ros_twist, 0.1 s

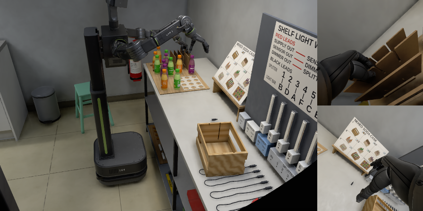R 500 -443 1252, 0 0 -100, 100 -1 0, 81, tips 13 -10 103, 18 89 104, 3 90 105, -11 90 102, -24 88 86. L 675 385 928, 0 0 -100, -100 -1 0, 0, tips 12 -34 105, 20 -46 105, 5 -46 106, -8 -33 50, -18 -33 45. Base. Camera -28 -1863 1806, 17 83 -52, 98 -21 -1

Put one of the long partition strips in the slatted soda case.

right_twist: {linear: {x: 0.000, y: 0.000, z: 0.000}, angular: {x: 0.00, y: 0.00, z: 0.00}}
right_gripper: {position: 0.081}
right_thumb: {thumb_x: 0.000, thumb_y: 0.000, thumb_z: 0.000}
right_index: {index_x: 0.000, index_y: 0.000, index_z: 0.000}
right_middle: {middle_x: 0.000, middle_y: 0.000, middle_z: 0.000}
right_ring: {ring_x: 0.000, ring_y: 0.000, ring_z: 0.000}
right_little: {little_x: 0.000, little_y: 0.000, little_z: 0.000}
left_twist: {linear: {x: 0.002, y: -0.003, z: 0.188}, angular: {x: 0.00, y: 0.00, z: 0.00}}
left_gripper: {position: 0.000}
left_thumb: {thumb_x: 0.000, thumb_y: 0.000, thumb_z: 0.000}
left_index: {index_x: 0.000, index_y: 0.000, index_z: 0.000}
left_middle: {middle_x: 0.000, middle_y: 0.000, middle_z: 0.000}
left_ring: {ring_x: 0.000, ring_y: 0.000, ring_z: 0.000}
left_little: {little_x: 0.000, little_y: 0.000, little_z: 0.000}
cmd_vel: {linear: {x: 0.000, y: 0.000}, angular: {z: 0.00}}
